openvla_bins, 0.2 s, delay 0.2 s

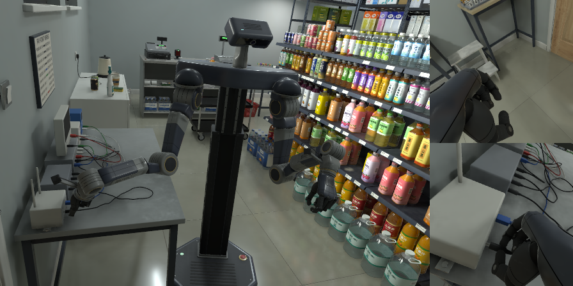R -533 261 1148, -42 88 23, -27 -37 89, 0, tips 18 35 106, 19 56 107, 6 45 63, -10 43 56, -22 42 50. L 342 238 1113, -44 84 32, -3 -37 93, 10, tips 18 -29 106, 18 -65 108, 6 -44 74, -10 -40 66, -21 -39 60. Base. Camera 752, 10 -92 -37

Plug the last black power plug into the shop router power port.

128 128 128 128 128 128 0 129 131 126 129 126 126 128 128 128 128 128 128 128 128 128 128 128 128 128 128 128 27 128 128 128 128 128 128 128 128 128 128 128 128 128 128 128 128 128 128
